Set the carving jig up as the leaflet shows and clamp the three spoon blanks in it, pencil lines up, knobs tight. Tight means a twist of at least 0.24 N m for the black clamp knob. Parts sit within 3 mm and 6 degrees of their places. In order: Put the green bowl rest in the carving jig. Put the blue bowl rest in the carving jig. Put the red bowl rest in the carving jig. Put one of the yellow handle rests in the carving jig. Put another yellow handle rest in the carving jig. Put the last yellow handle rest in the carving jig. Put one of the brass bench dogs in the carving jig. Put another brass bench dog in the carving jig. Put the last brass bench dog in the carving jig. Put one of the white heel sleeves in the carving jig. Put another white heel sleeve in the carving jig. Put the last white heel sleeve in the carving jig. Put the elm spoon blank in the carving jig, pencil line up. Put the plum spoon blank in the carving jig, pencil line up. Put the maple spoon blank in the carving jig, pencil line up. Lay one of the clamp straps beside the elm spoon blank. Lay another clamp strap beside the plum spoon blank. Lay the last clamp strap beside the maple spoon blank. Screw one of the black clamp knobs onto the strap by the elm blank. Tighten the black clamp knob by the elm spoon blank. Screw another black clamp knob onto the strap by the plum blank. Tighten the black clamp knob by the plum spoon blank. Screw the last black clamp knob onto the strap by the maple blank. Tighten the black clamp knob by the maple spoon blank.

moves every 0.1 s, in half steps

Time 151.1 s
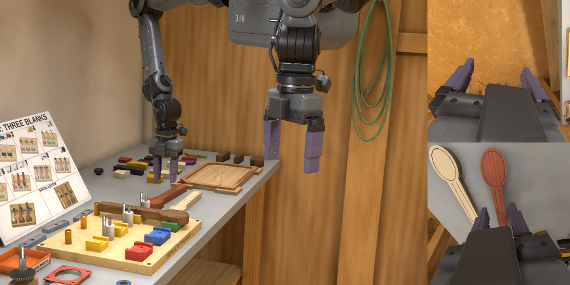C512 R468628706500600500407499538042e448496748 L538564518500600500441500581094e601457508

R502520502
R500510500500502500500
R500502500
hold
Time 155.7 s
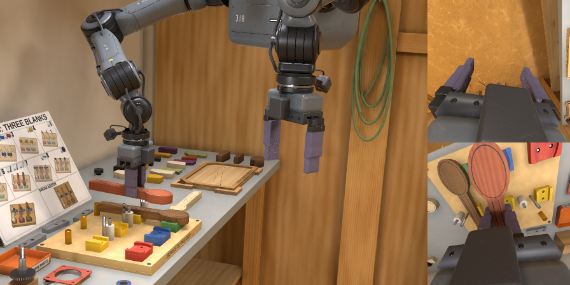C512 R455613617500600500462500408025e425515679 L538564518500600500441500581094e601457508

R494558466500482500500
R500566490498492502500
R500552500498498502500
R500530502
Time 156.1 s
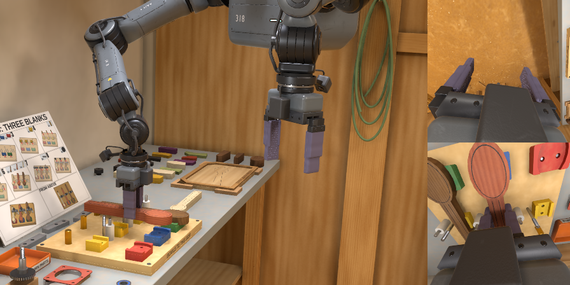C512 R455626615499600500467500405025e428521674 L538564518500600500441500581094e601457508

hold
R500502502
hold
hold
R500504500500500498500
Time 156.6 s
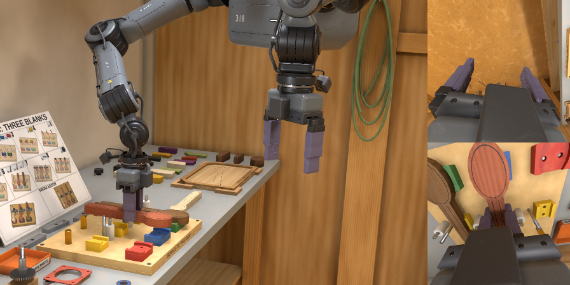C512 R455626615499600500467499405025e428521674 L538564518500600500441500581094e601457508

R500508500500498498500
R500510500
R500512500
R500512500
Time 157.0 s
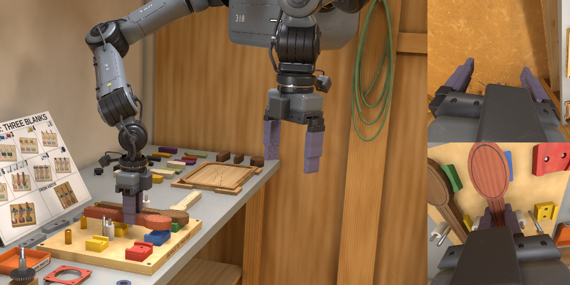C512 R455629615500600500468500405025e429522674 L538564518500600500441500581094e601457508

R500512500
R500514500
R500516500
R500514500
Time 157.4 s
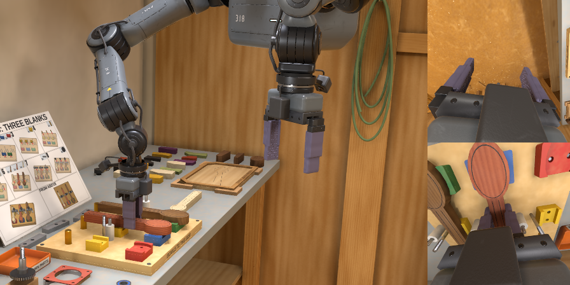C512 R455632615500600500468500405025e430524674 L538564518500600500441500581094e601457508

R500510500
R500506500
hold
hold
R500500500500500500515
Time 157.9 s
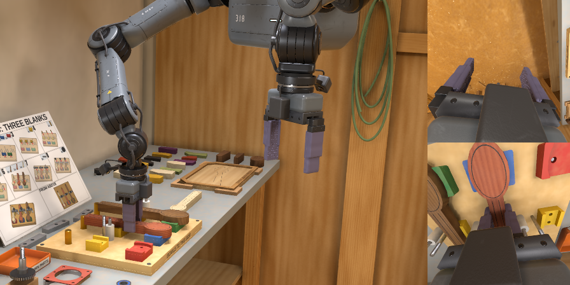C512 R455633615500600500468500405025e431524674 L538564518500600500441500581094e601457508

R500500500500500500507
hold
hold
hold
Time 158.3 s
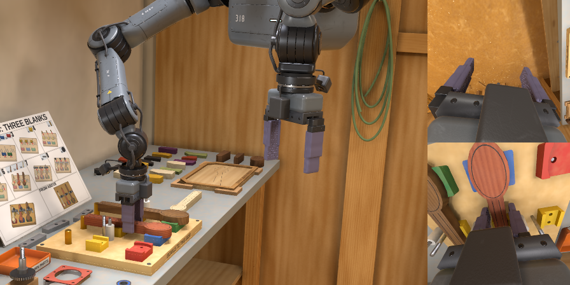C512 R455633615500600500468500405033e431524674 L538564518500600500441500581094e601457508

hold
R500496500
R500478500
R500460502500502500500
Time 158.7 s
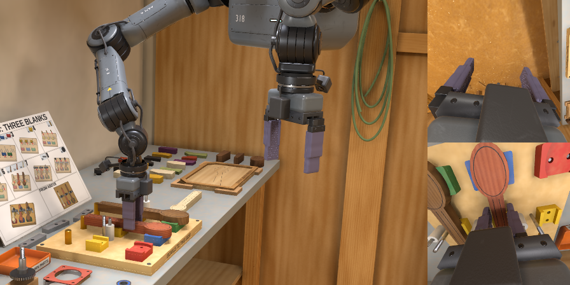C512 R455630615500600500468500405032e430524674 L538564518500600500441500581094e601457508

R503448515500512500500e482474517
R512448531500522500510
R519462549500530500500
R525480562500536500500
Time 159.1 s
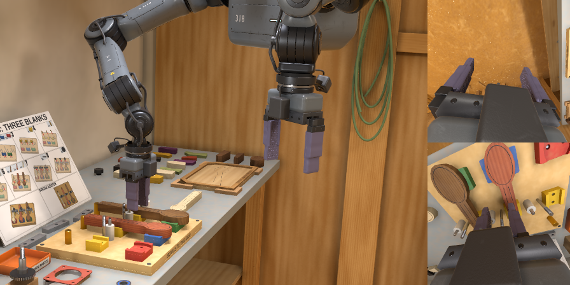C512 R458621623500600499451499413042e427519681 L538564518500600500441500581094e601457508

R527490570502538500500
R527492570502538500500
R527496569500538498500
R527498569500538498500
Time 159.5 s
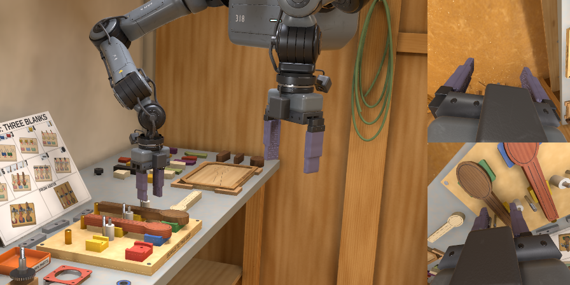C512 R464619638500600500428500431042e428520695 L538564518500600500441500581094e601457508

R527500570500538500500
R527502570500538500500
R527502570500538500500
R527502569500536500500e514488562
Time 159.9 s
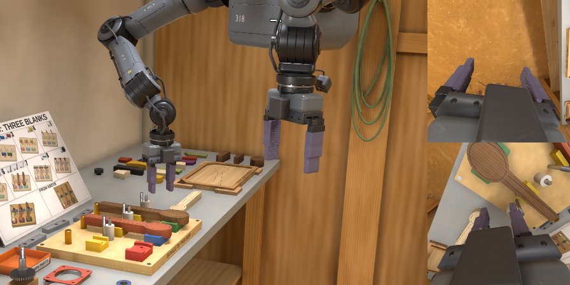C512 R470619654500600500411500454042e431519710 L538564518500600500441500581094e601457508

R527504569500538500500e516484562
R527506569500538500500
R527508570500538500500
R527508570500538500500
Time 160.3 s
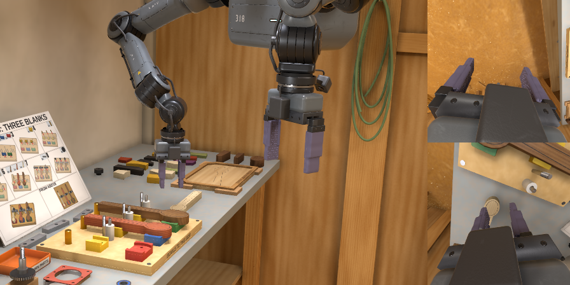C512 R476621669500600500402500482042e435516724 L538564518500600500441500581094e601457508

R527510570500538500500
R527512569500536500500
R527516569500538500500
R524518566498538500500
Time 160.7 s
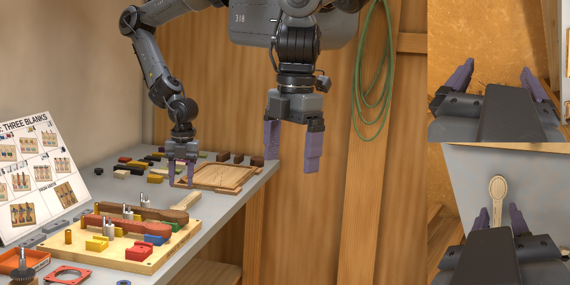C512 R482624684500600500401500511042e442510737 L538564518500600500441500581094e601457508

R523522560498534500500
R517526548500528500500
R511528527500520500500
R504526509500510500500
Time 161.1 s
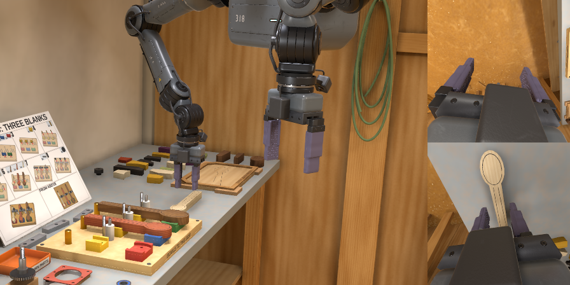C512 R485630693500600500404500530042e446509742 L538564518500600500441500581094e601457508

R502516500
hold
R500500500
hold
R500502500
R500516500
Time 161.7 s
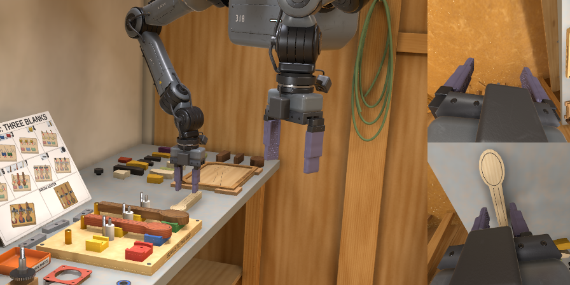C512 R485631693500600500405500530042e446511741 L538564518500600500441500581094e601457508

R500532500e495520483
R500544500e496530477
R498548500e500534478
R502540500e503528484
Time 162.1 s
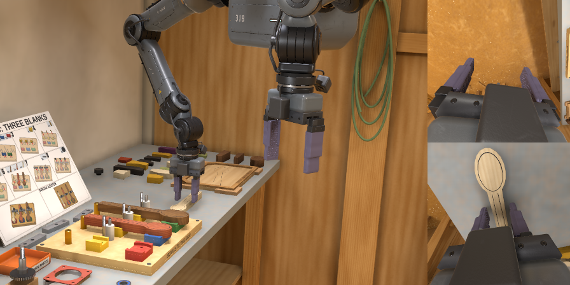C512 R485640693500600500405500530042e445517737 L538564518500600500441500581094e601457508

R500526500e502518488
R500512500
R500504502
hold
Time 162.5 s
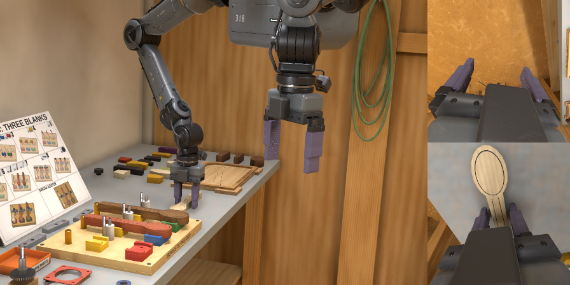C512 R485644693500600500405500530042e446519735 L538564518500600500441500581094e601457508

R500500500500500500460
R500500498500500500460
R500500500500500500460
hold
R500500500500500500471
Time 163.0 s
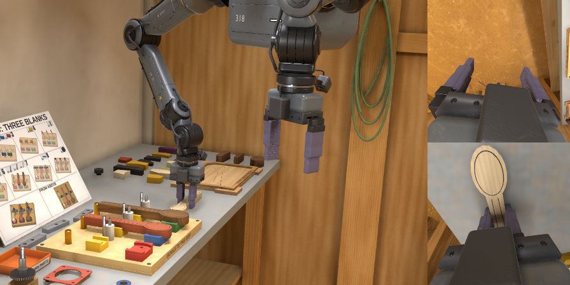C512 R485644693500600500405500530025e446519735 L538564518500600500441500581094e601457508

hold
R500496500
R500480500
R497460495500498500500
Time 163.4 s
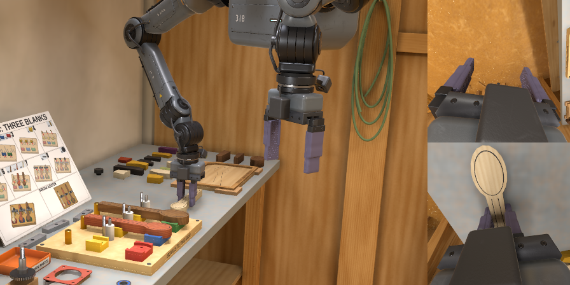C512 R485641693500600500405500530025e446518736 L538564518500600500441500581094e601457508

R490446480500486500500
R484438458500474500500
R478442437500466500500
R472450423500464500500
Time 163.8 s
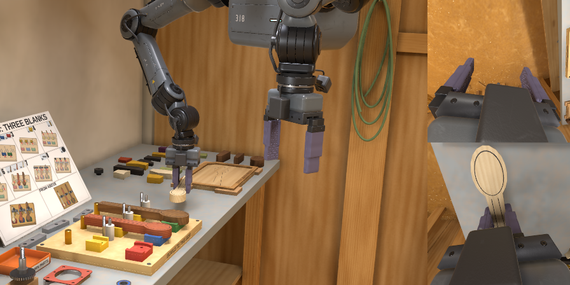C512 R481628682500600500400500510025e443513736 L538564518500600500441500581094e601457508

R468458414500464500500e464514444
R468462414500464500500
R466466412502464500500
R466470412502464500500
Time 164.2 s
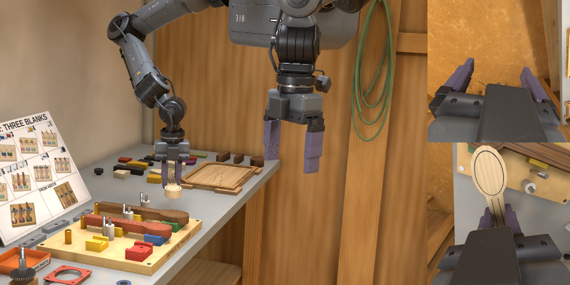C512 R474620663500600500402500482025e435516723 L538564518500600500441500581094e601457508

R467474410500464500500
R466476412500462500500
R467476410502462500500e471504407
R465476408502464500500e473498407
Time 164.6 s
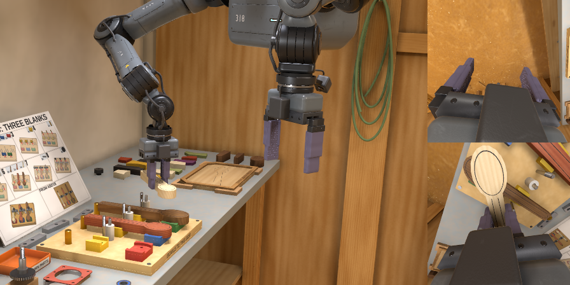C512 R467614643500600500411500455025e429519704 L538564518500600500441500581094e601457508

R465480410500466500500e482496415
R467482410500464500500e487494420
R467484408500464502500e489488418
R467484408500464502500e487472412
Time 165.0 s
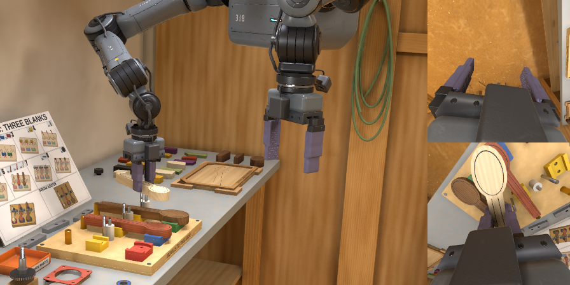C512 R459611623499600500426500432025e426517686 L538564518500600500441500581094e601457508

R465488410500464500500e490468415
R465492408500464500500e499478422
R467496408500464500500e507486424
R467502410500464500500
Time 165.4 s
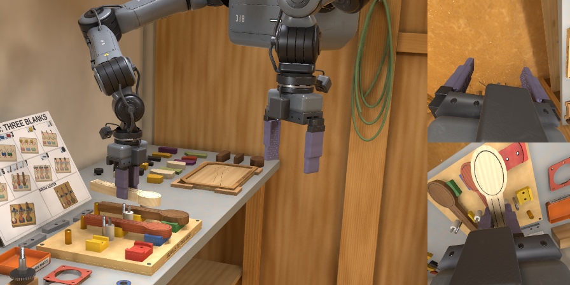C512 R452609603500600500448500414025e425512667 L538564518500600500441500581094e601457508

R466518414498464500500
R472536423498466500500
R483556454500478502500
R493570484500490502500
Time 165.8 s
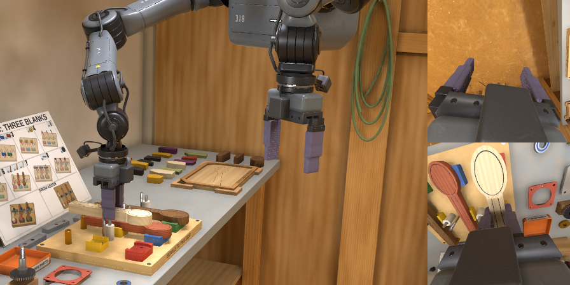C512 R446619590500600501467500406025e431514653 L538564518500600500441500581094e601457508

R500560502
R502540502
R500520500
hold
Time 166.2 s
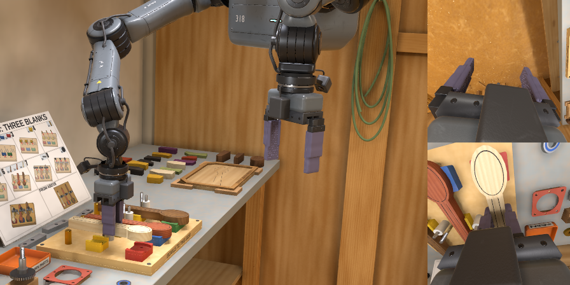C512 R446626590499600500467500405025e434519651 L538564518500600500441500581094e601457508

R500500502
hold
hold
R502504502498498498500
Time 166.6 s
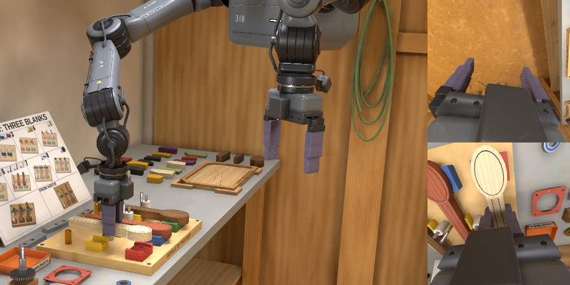C512 R446626590499600500468500405025e434519652 L538564518500600500441500581094e601457508

R502508502
R500512502
R500512498500500498500
R502512500
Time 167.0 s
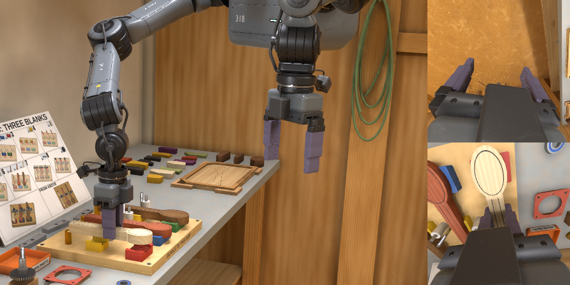C512 R447629590501600500468500405025e435520652 L538564518500600500441500581094e601457508

R500512500
R500514500
R498514500
R498514500
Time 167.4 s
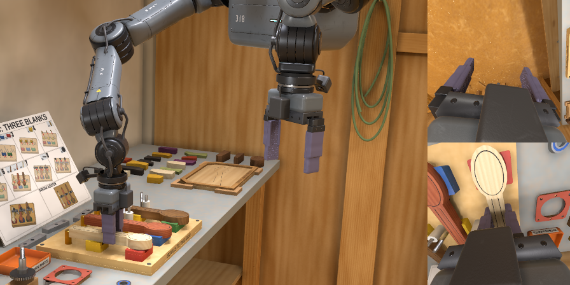C512 R446632590501600500468500405025e436521651 L538564518500600500441500581094e601457508

R500512500
hold
R500502500
hold
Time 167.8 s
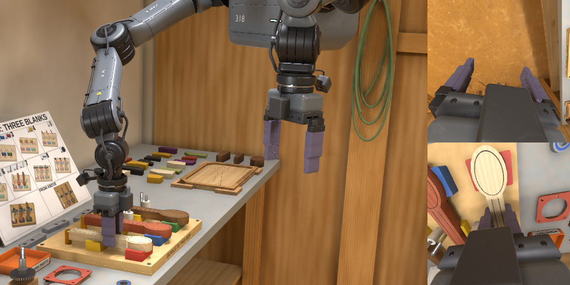C512 R446633590501600500468500405025e437522651 L538564518500600500441500581094e601457508

hold
R500500500500500500515
R500500500500500500507
hold
hold
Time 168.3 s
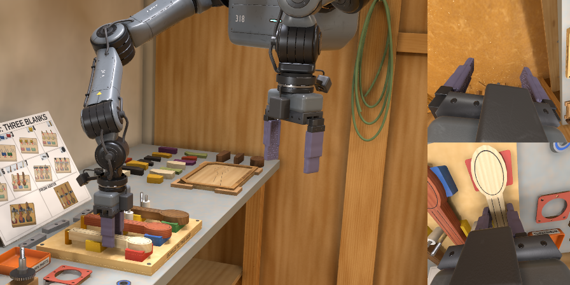C512 R446633590501600500468500405035e437522651 L538564518500600500441500581094e601457508

R500498500
R500480500
R500456500500498500500
R495438503500488500500
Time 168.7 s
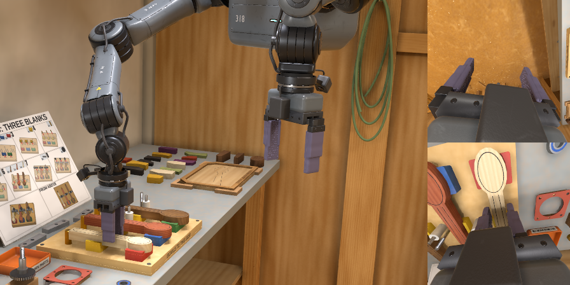C512 R447629590501600500469500405032e435520652 L538564518500600500441500581094e601457508

R492432509500478500506
R482438521500470500500
R469448535500464500500
R456464546502462500500
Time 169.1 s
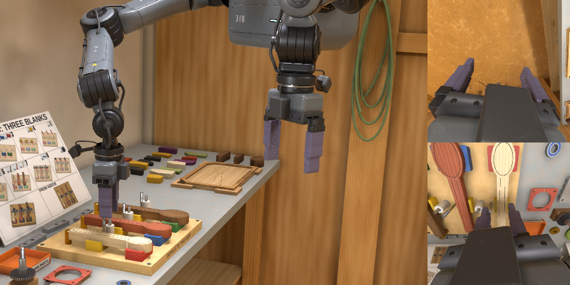C512 R442615595500600499490499401038e427511658 L538564518500600500441500581094e601458508

R453478552502462500500
R451490554500462500500
R448500555500462500500
R448506555500462500500
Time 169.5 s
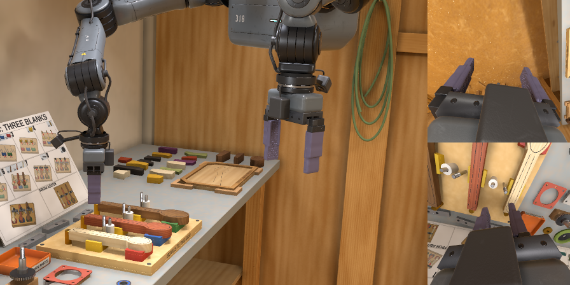C512 R432612607500600500519500402038e422505669 L538564518500600500441500581094e601458508

R449510553500462500500
R448514555500462500500
R451516554500462500500
R451520552500462500500
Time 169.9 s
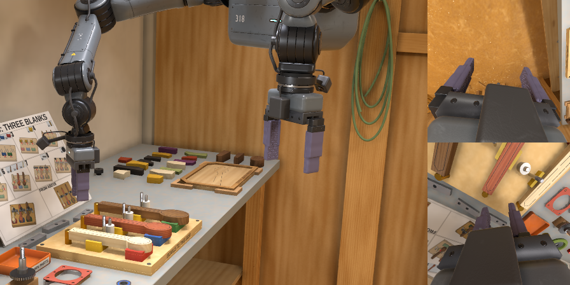C512 R421615618500600500547500412038e420502678 L538564518500600500441500581094e601458508

R451522552500462500500
R451524552500462500500e496490520
R454528550500462500500
R454532548500462502500
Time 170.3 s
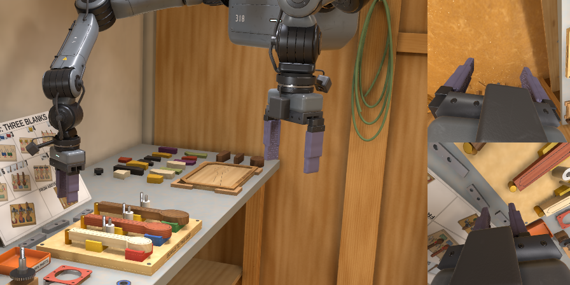C512 R410621630500600500570500429038e420501683 L538564518500600500441500581094e601457508

R456536548500462502500
R461538541500466500500
R470538531500470500500
R484536517500480500500e509528504
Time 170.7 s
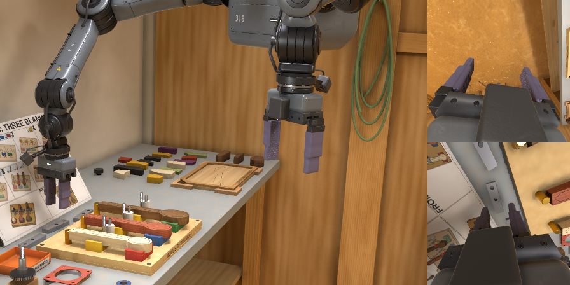C512 R402629638500600500586500450038e420503684 L538564518500600500441500581094e601457508

R494530509500490500500
R497516504
R498504498
hold
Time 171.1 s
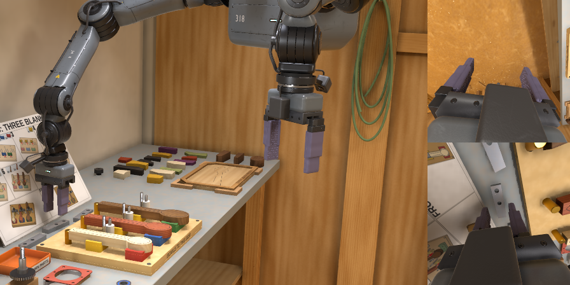C512 R400633640500600500589500454038e421507684 L538564518500600500441500581094e601457508

hold
hold
hold
R498512500
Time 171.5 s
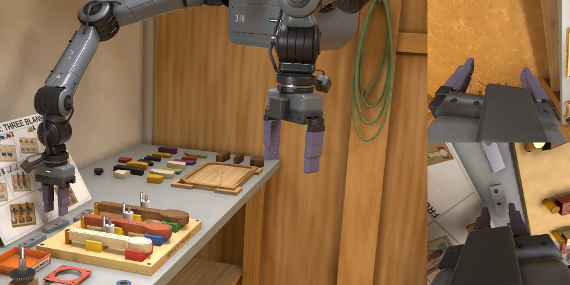C512 R401633640500600500589500454038e421507684 L538564518500600500441500581094e601457508

R498526500
R500538498
R498540500
R500532500
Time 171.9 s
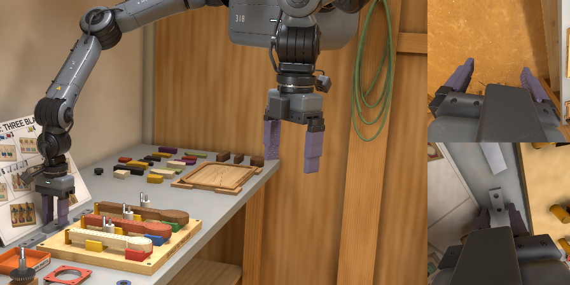C512 R400641639500600500589500454038e424513680 L538564518500600500441500581094e601457508

R500522500
R498512500
hold
hold
R500498500500500500462
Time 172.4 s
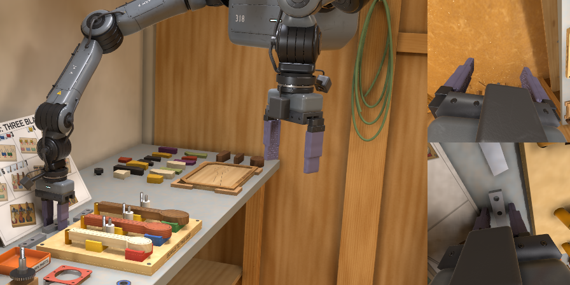C512 R400644639500600500589500454038e425515679 L538564518500600500441500581094e601457508

hold
R500500500
hold
hold
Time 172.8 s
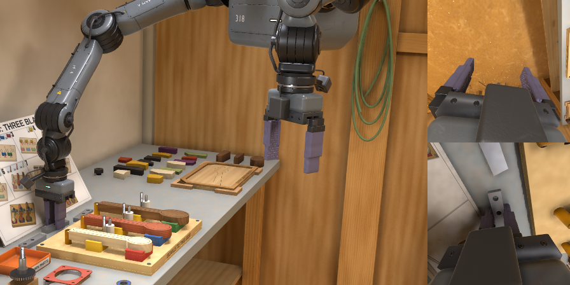C512 R400643639500600500589500454021e425515679 L538564518500600500441500581094e601457508

hold
R500498500
R500482500
R504460501
R523444507500498500500
